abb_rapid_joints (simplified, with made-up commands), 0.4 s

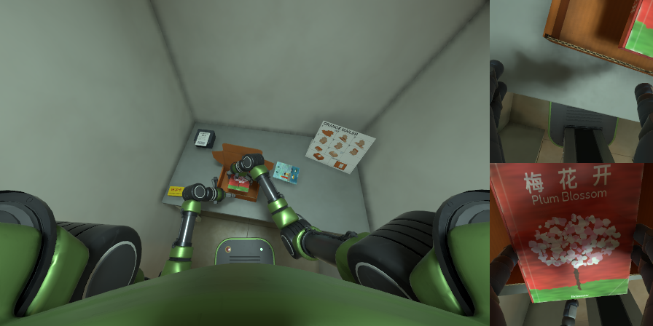R joints -25 7 89 32 -71 125, 481 29 897, 0 -1 -100, -23 -97 1, 110, tips 0 -61 146, 12 66 147, -12 66 147. L joints -4 -21 113 40 -77 83, 386 135 890, 27 0 -96, 0 -100 0, 126, tips 0 75 145, 12 -74 147, -12 -74 147. Torso joints 755. Base. Head 0 60. Camera 100 1 1744, 50 0 -87, 0 -100 0
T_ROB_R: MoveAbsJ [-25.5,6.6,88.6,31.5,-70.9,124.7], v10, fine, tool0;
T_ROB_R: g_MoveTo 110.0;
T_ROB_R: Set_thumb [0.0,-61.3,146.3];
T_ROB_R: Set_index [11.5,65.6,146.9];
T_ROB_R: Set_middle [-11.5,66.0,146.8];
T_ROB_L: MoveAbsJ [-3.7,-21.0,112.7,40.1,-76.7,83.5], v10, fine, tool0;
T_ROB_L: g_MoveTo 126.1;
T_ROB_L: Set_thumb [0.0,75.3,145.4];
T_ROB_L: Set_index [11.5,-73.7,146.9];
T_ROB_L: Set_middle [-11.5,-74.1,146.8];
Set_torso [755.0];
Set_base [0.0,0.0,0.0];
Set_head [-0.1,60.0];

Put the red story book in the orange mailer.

T_ROB_R: MoveAbsJ [-25.9,7.6,87.2,31.7,-70.1,124.6], v20, fine, tool0;
T_ROB_R: g_MoveTo 95.2;
T_ROB_R: Set_thumb [0.0,-48.5,148.0];
T_ROB_R: Set_index [11.5,52.4,149.5];
T_ROB_R: Set_middle [-11.5,55.1,149.7];
T_ROB_L: MoveAbsJ [-3.6,-21.1,112.7,40.2,-76.8,83.4], v10, fine, tool0;
T_ROB_L: Set_thumb [0.0,74.7,145.2];
T_ROB_L: Set_index [11.5,-73.9,147.0];
T_ROB_L: Set_middle [-11.5,-74.1,146.9];
Set_base [0.0,0.1,0.0];
